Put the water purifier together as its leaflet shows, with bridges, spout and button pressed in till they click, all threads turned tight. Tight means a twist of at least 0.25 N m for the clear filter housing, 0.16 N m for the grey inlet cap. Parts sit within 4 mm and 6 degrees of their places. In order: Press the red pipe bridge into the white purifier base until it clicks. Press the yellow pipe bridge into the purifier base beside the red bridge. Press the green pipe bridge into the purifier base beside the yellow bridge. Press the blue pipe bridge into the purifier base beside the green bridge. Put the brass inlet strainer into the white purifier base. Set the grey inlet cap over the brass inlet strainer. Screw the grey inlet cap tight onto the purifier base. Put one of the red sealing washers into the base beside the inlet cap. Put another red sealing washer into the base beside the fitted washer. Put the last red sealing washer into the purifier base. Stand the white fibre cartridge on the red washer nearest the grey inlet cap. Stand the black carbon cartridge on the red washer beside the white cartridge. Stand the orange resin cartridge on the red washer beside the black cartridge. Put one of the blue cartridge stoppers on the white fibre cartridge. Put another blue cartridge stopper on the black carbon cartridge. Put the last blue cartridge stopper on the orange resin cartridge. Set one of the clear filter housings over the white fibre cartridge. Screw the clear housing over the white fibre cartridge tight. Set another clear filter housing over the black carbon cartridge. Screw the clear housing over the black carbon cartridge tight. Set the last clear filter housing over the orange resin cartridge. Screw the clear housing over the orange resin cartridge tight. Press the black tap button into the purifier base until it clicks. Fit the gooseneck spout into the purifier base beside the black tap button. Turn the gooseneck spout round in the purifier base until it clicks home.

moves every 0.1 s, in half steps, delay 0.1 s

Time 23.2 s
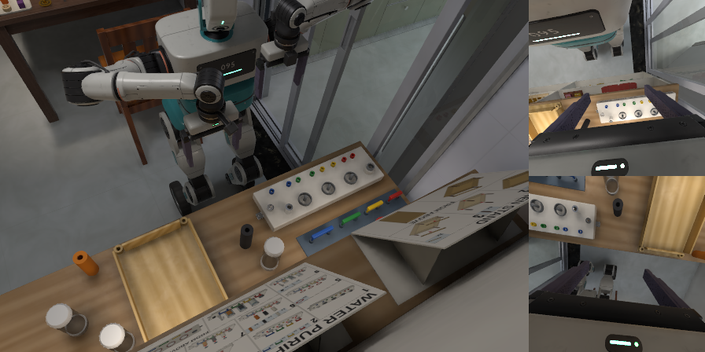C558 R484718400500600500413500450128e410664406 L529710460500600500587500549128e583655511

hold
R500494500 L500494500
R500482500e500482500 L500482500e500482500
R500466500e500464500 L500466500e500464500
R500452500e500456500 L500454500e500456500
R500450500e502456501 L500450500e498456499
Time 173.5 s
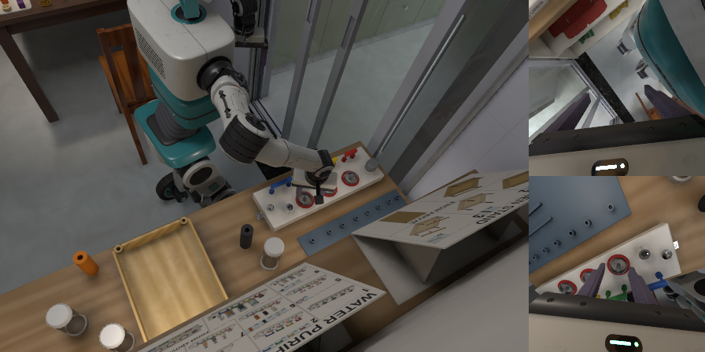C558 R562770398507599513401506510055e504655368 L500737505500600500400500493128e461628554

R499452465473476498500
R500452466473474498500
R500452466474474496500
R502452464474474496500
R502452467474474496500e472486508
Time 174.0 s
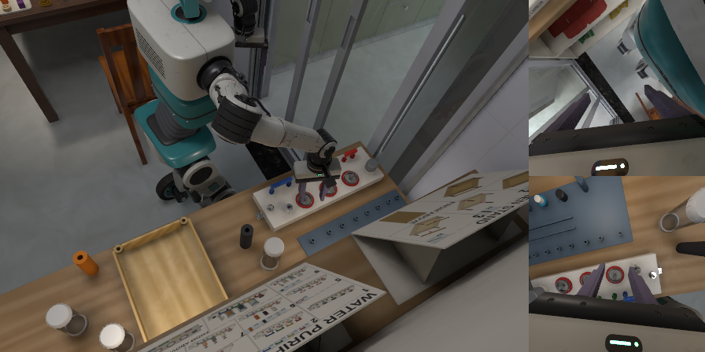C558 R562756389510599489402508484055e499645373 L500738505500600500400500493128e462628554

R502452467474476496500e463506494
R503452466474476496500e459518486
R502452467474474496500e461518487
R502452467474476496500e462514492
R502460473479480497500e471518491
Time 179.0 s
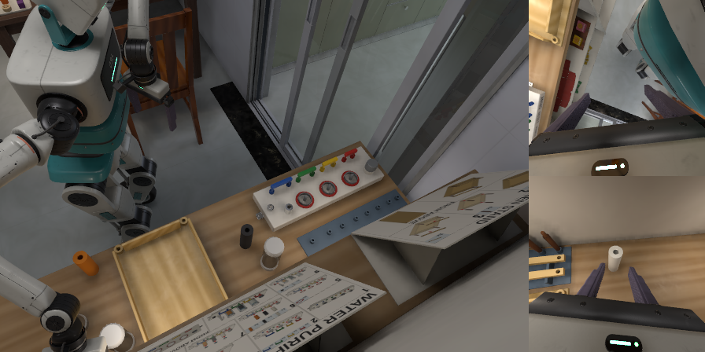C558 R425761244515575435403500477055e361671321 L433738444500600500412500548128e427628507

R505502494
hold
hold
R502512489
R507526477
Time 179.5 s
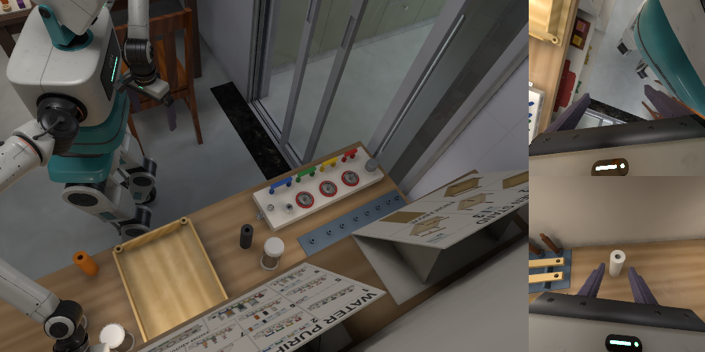C558 R427762241517573434403500475055e362672320 L433737444500600500412500548128e427628507

R510536469
R509536468498502499500
R509532471
R507526477
R503514487
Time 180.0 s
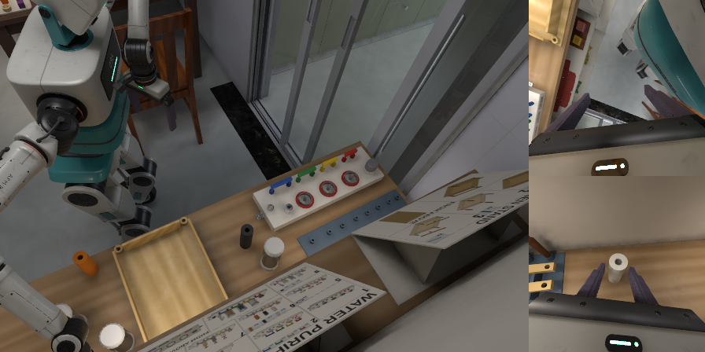C558 R429771233517573433403500476055e370677316 L433737444500600500412500548128e427628507

R501504496
hold
R500500500500500500476
hold
hold
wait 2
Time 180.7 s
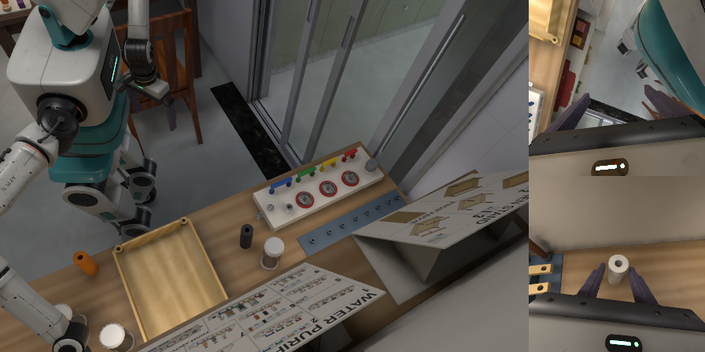C558 R429773232516573433403500476045e372679316 L433737444500600500412500548128e427628507

hold
hold
R500500500500500500492
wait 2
R499478507500498500500
R498456517500496500500
R496444544500488500500e446464523
R498444572500482500500e434460531
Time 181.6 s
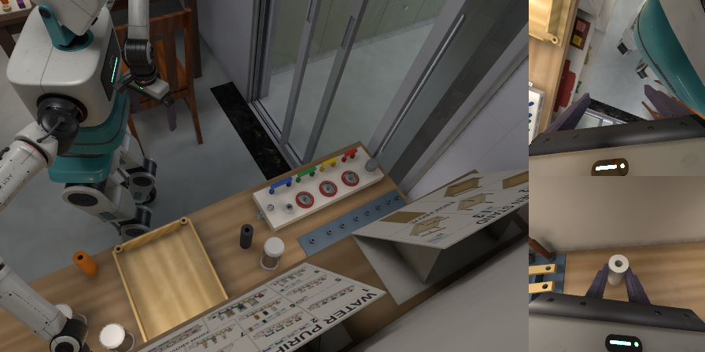C558 R429768234517573434403500475037e369676317 L433737444500600500412500548128e427628507

R522446585501478498500e446464530
R546452587503476500500e469472521
R563456586502476501500
R567456584500478500500
R567456584500478500500
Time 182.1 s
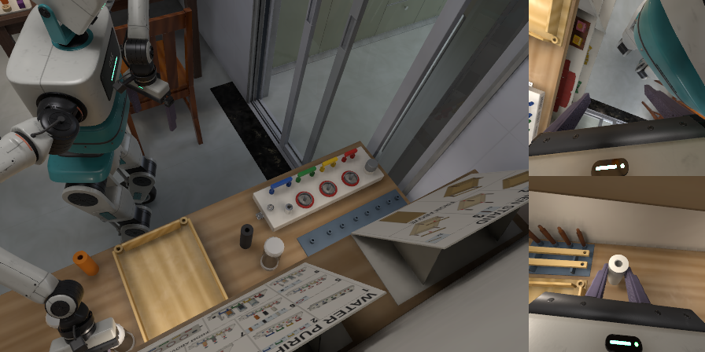C558 R437754256530573439410500456037e358667323 L433737444500600500412500548128e427628506

R566456583500476500500
R567458584501476498500
R566458583501478498500e506498500
R565458584500478500500e510504495
R566456586500476500500
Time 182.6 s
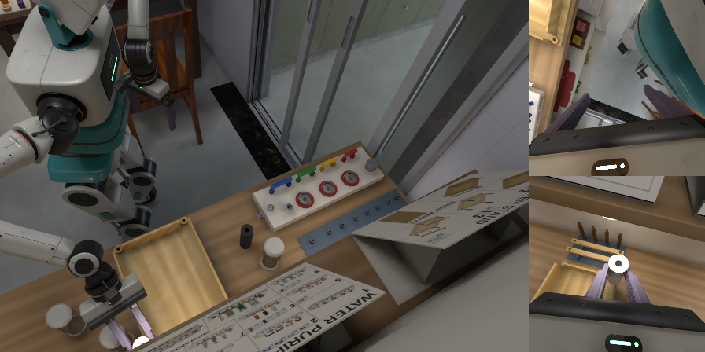C558 R456742278542573446421500439037e358664324 L433738444500600500412500548128e427628507

R567456584500476500500
R566458583501478498500
R565458584501478498500
R565456584500478500500
R564458582500478500500e546528477
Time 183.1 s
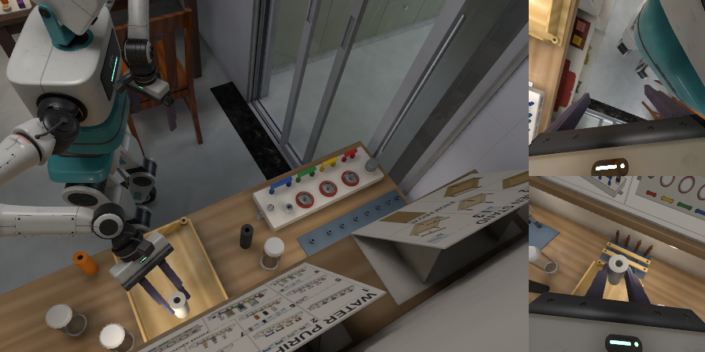C558 R475729304553573458438500422037e368666320 L433737444500600500412500548128e427628507

R558462576501478498500
R544470559500484497500
R530478539498490499500
R517488520500494500500
hold
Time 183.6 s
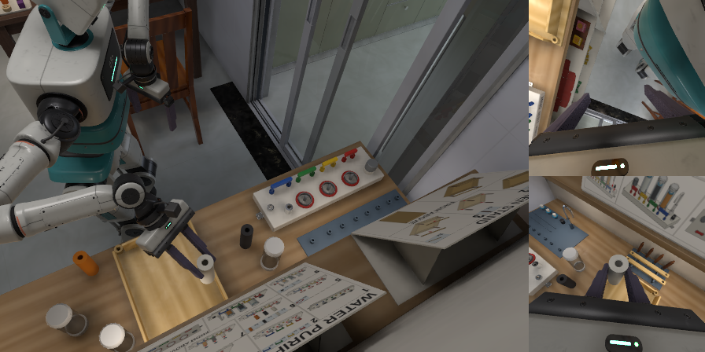C558 R487721320559573465449500414037e377671316 L433737444500600500412500548128e427628507

R500500500
hold
hold
Re498480506
Re495454515
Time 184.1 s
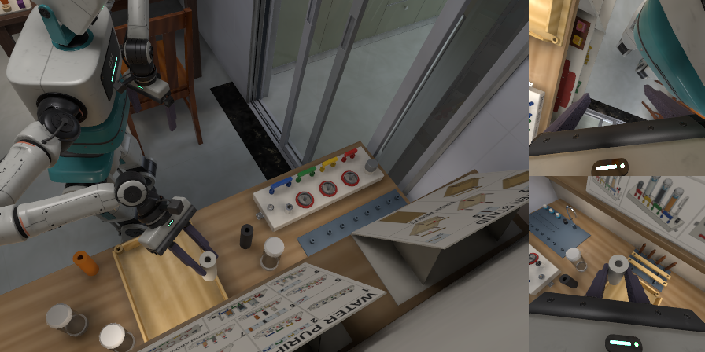C558 R488720320559573466450500413037e378672316 L433737444500600500412500548128e427628507

Re496440520
Re498436524
R500500500e499432528
Re503430534
Re506430539
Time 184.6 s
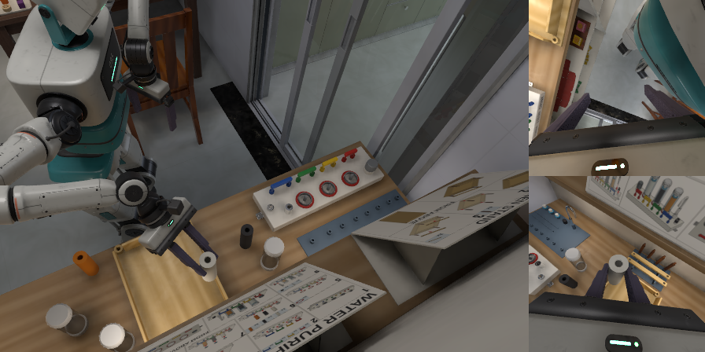C558 R488720320559573466450500413037e377657322 L433737444500600500412500548128e427628507

Re510430543
Re514432549
Re518434553
Re518446547
hold
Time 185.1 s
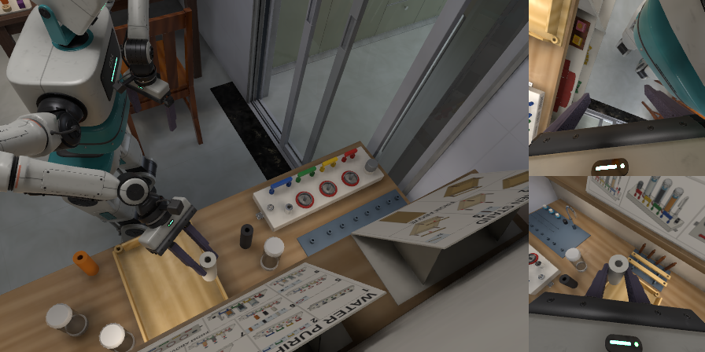C558 R488720320559573466450500413037e381638334 L433737444500600500412500548128e427628507

hold
hold
hold
B504500507
B512500520
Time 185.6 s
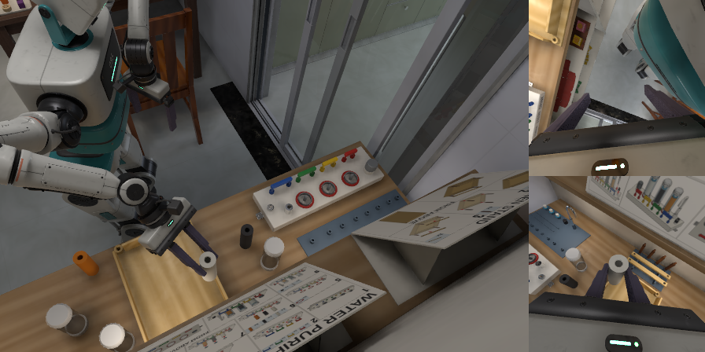C558 R488720321559573466450500413037e382635337 L433737444500600500412500548128e427628507

B521501535
R507502504 B528501548
B533502559
L500500503 B538502567
R502498501 B540503571
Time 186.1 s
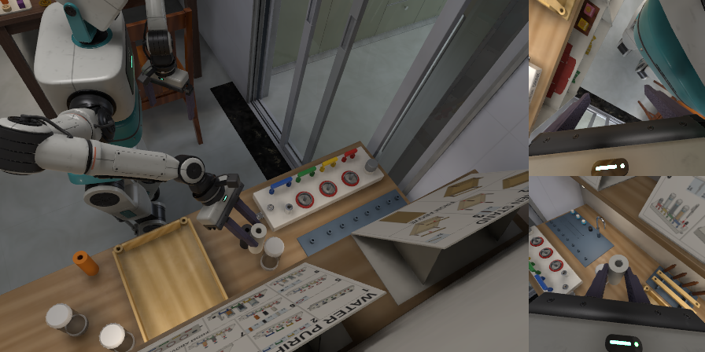C558 R522720344564573477466500406037e410635341 L446737457500600500405500532128e430628516

R503500503 B540503571
B539502568
B535502561
R498498499 B529502552
B522501540
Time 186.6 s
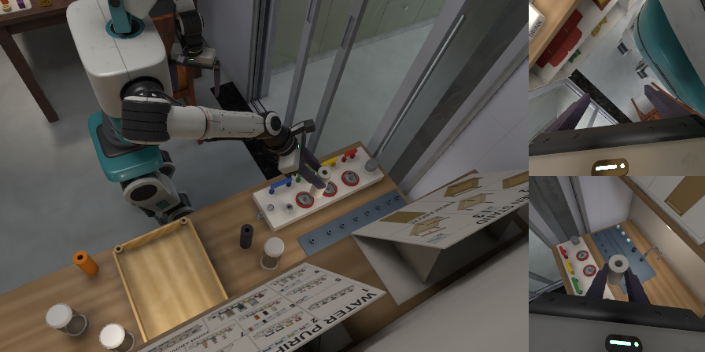C558 R565721390568573493490500400037e459635359 L463738480500600500400500507128e432628533

B515500526
R497498495 B507500512
L500500497
R495498496
hold
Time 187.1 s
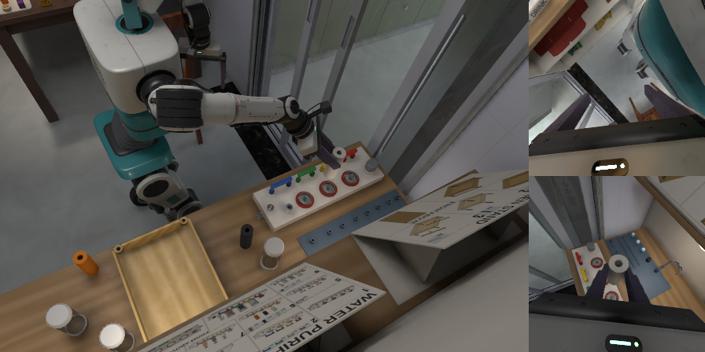C558 R573720403568573498497500400037e473635368 L466737486500600500400500500128e431628538

hold
hold
hold
R500500500
hold
hold
